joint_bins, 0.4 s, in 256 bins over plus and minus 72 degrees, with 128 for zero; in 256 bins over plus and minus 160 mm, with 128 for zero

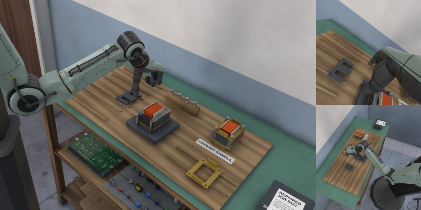R joints 71 9 106 15 -81 -18, 320 -478 113, 5 4 -100, 64 -77 0, 51, tips 20 8 149, 20 104 150, 8 52 89, -13 48 80. Torso joints 752. Base. Camera -632 -324 744, 79 -18 -59, -16 -98 9

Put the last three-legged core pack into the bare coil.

107 121 127 115 140 145 112 128 128 128 128 128 128 128 128 128 128 128 128 128 128 128 128
